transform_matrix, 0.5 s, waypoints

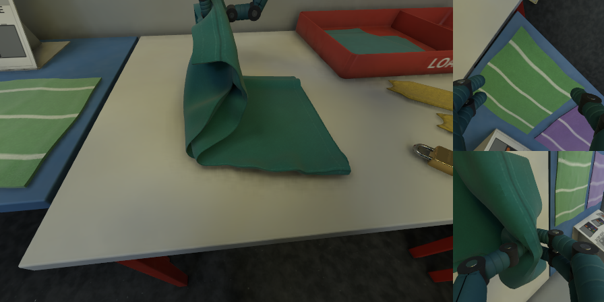R 515 -98 960, 19 64 -75, 17 73 67, 2, tips 0 -8 141, 12 11 145, -12 12 145. L 461 291 1027, -1 -1 -100, -48 88 0, 105, tips 0 62 146, 12 -61 147, -12 -61 147. Base. Head -16 50. Camera 182 -21 1038, 62 -18 -77, -27 -96 0
right matrix: -0.968 0.167 0.187 0.515 0.250 0.728 0.639 -0.098 -0.029 0.665 -0.746 0.960; gripper: 0.002; thumb: 0.000 -0.008 0.141; index: 0.012 0.011 0.145; middle: -0.012 0.012 0.145
left matrix: -0.879 -0.477 -0.007 0.461 -0.477 0.879 -0.009 0.291 0.010 -0.005 -1.000 1.027; gripper: 0.105; thumb: 0.000 0.062 0.146; index: 0.012 -0.061 0.147; middle: -0.012 -0.061 0.147
base: 0.000 0.000 0.000
head: -0.278 0.874

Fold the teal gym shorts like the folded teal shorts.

right matrix: -0.968 0.163 0.191 0.513 0.249 0.714 0.655 -0.108 -0.030 0.681 -0.731 0.955; gripper: 0.000; thumb: 0.000 0.015 0.128; index: 0.012 -0.010 0.134; middle: -0.012 -0.011 0.134
left index: 0.012 -0.060 0.147; middle: -0.012 -0.060 0.147
head: -0.276 0.872
